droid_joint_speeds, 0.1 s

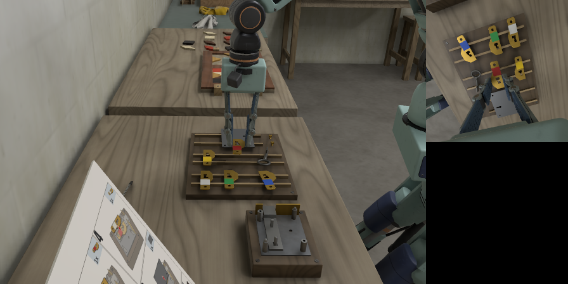R joints -16 27 4 101 -2 52 100, 496 162 82, 1 0 -100, 98 19 1, 29. Torso joints 347. Base. Camera 376 1044 520, 18 -87 -46, -98 -21 1

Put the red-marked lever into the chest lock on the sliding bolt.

[-0.39, -0.01, 0.05, -0.05, -0.02, 0.06, 0.45, 0.86, 0.000, 0.000, 0.000, 0.00]
